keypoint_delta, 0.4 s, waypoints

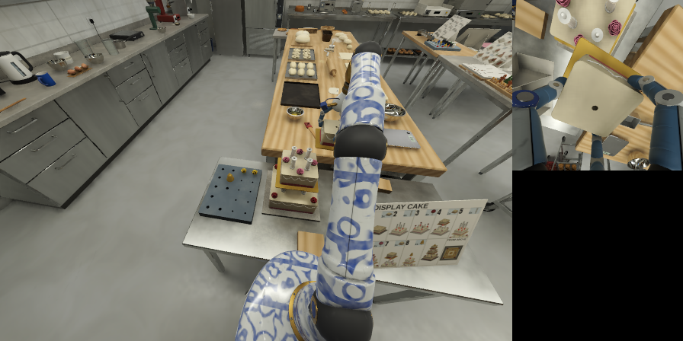R 311 420 571, -1 100 0, 22 0 98, 99, tips 0 -55 147, 51 28 146, -52 28 146. Base. Camera 800, 0 76 65, 100 0 0

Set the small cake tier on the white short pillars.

R502500500502500515496500486t500531495i450479485m551478485 B501550501
